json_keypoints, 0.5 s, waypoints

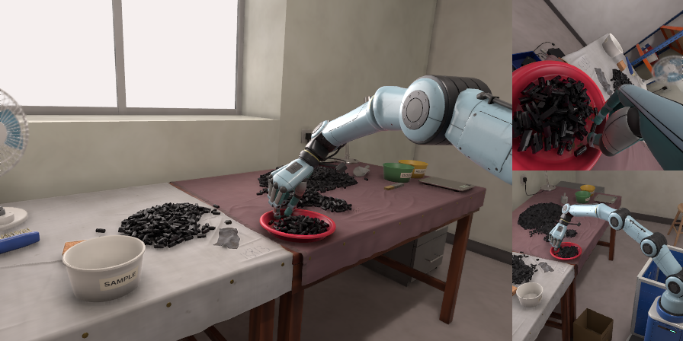R 149 -846 30, 3 -24 -97, 99 14 0, 9, tips 18 37 148, 18 75 149, 8 52 85, -12 48 76, -25 47 68. Camera 665 -79 360, -47 -86 -22, -88 47 4
{"arm": {"points": [144.9, -817.0, 146.1, 134.3, -848.0, 29.7, 162.9, -844.1, 29.6], "thumb": [17.7, 36.8, 148.0], "index": [18.0, 74.8, 149.5], "middle": [7.8, 52.0, 85.4], "ring": [-11.7, 48.2, 75.7], "little": [-24.9, 46.6, 68.3]}}

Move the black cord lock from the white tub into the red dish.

{"arm": {"points": [144.9, -816.8, 141.6, 135.4, -847.6, 25.3, 161.7, -844.1, 25.2], "thumb": [18.7, 37.8, 148.0], "index": [17.9, 72.9, 149.6], "middle": [7.7, 51.8, 85.1], "ring": [-11.8, 48.2, 75.9], "little": [-24.9, 46.6, 68.6]}}
